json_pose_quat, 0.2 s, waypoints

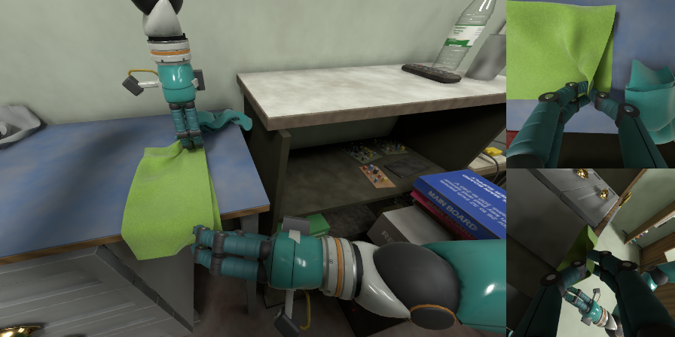R 317 65 824, 24 96 -10, -65 24 73, 0, tips 0 -5 146, 12 3 147, -12 3 147. L 526 127 852, 1 0 -100, 97 24 1, 0, tips 0 4 146, 12 -8 147, -12 -7 148. Base. Head 0 40. Camera 193 0 1053, 77 0 -64, 0 -100 0
{"right": {"position": [0.317, 0.065, 0.824], "rotation": [0.321, -0.187, 0.719, 0.588], "gripper": 0.000, "thumb": [0.000, -0.005, 0.146], "index": [0.012, 0.003, 0.147], "middle": [-0.012, 0.003, 0.147]}, "left": {"position": [0.526, 0.127, 0.852], "rotation": [0.004, 0.617, 0.787, 0.002], "gripper": 0.000, "thumb": [0.000, 0.004, 0.146], "index": [0.012, -0.008, 0.147], "middle": [-0.012, -0.007, 0.148]}, "base": [0.000, 0.000, 0.000], "head": [0.000, 0.699]}

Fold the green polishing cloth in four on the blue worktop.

{"right": {"position": [0.316, 0.064, 0.823], "rotation": [0.321, -0.187, 0.719, 0.587], "thumb": [0.000, 0.016, 0.134], "index": [0.012, -0.015, 0.138], "middle": [-0.012, -0.012, 0.139]}, "left": {"position": [0.528, 0.128, 0.852], "rotation": [0.006, 0.617, 0.787, 0.004], "thumb": [0.000, -0.016, 0.135], "index": [0.012, 0.008, 0.140], "middle": [-0.012, 0.012, 0.139]}}
